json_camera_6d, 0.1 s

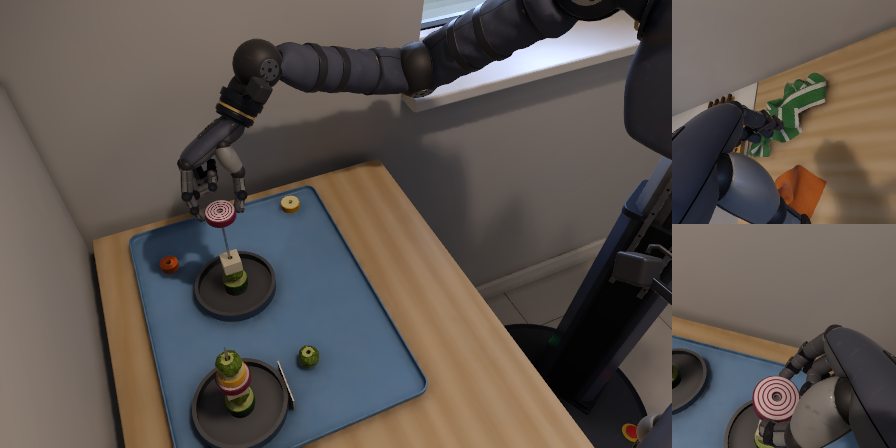R -179 -23 812, 15 93 34, -95 23 -22, 27, tips 15 16 124, 15 72 125, 6 44 67, -10 41 60, -21 40 54. L 240 237 457, 0 68 73, 67 -55 51, 96, tips 15 12 123, 21 -106 124, 4 -106 125, -13 -107 122, -28 -104 102. Base. Camera 1642, 0 -68 -73
{"right": {"position": [-0.179, -0.023, 0.812], "rotation": [0.280, 0.290, -0.915, -0.949, 0.230, -0.217], "gripper": 0.027, "thumb": [0.015, 0.016, 0.124], "index": [0.015, 0.072, 0.125], "middle": [0.006, 0.044, 0.067], "ring": [-0.010, 0.041, 0.060], "little": [-0.021, 0.040, 0.054]}, "left": {"position": [0.240, 0.237, 0.457], "rotation": [-0.745, -0.488, 0.455, 0.667, -0.547, 0.507], "gripper": 0.096, "thumb": [0.015, 0.012, 0.123], "index": [0.021, -0.106, 0.124], "middle": [0.004, -0.106, 0.125], "ring": [-0.013, -0.107, 0.122], "little": [-0.028, -0.104, 0.102]}, "base": [0.000, 0.000, 0.000]}

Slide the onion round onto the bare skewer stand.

{"right": {"position": [-0.179, -0.020, 0.813], "rotation": [0.280, 0.291, -0.915, -0.949, 0.229, -0.217], "gripper": 0.012, "thumb": [0.015, 0.021, 0.124], "index": [0.015, 0.067, 0.124], "middle": [0.006, 0.044, 0.067], "ring": [-0.010, 0.042, 0.059], "little": [-0.021, 0.041, 0.054]}, "left": {"position": [0.240, 0.237, 0.457], "rotation": [-0.745, -0.488, 0.455, 0.667, -0.547, 0.507], "gripper": 0.096, "thumb": [0.015, 0.012, 0.123], "index": [0.021, -0.106, 0.124], "middle": [0.004, -0.106, 0.125], "ring": [-0.013, -0.107, 0.122], "little": [-0.028, -0.104, 0.102]}, "base": [0.000, 0.000, 0.000]}
